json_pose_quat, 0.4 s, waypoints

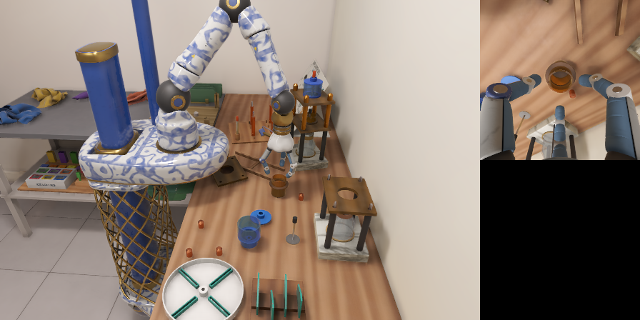R 416 -13 111, 1 -1 -100, 96 29 0, 67, tips 0 -42 147, 36 21 146, -36 21 147. Base. Camera 368 -997 762, -8 84 -53, 100 9 -1
{"arm": {"position": [0.416, -0.013, 0.111], "rotation": [0.005, 0.595, 0.804, -0.003], "gripper": 0.067, "thumb": [0.000, -0.042, 0.147], "index": [0.036, 0.021, 0.146], "middle": [-0.036, 0.021, 0.147]}, "base": [0.000, 0.000, 0.000]}

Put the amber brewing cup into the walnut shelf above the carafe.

{"arm": {"position": [0.416, -0.012, 0.069], "gripper": 0.068}}
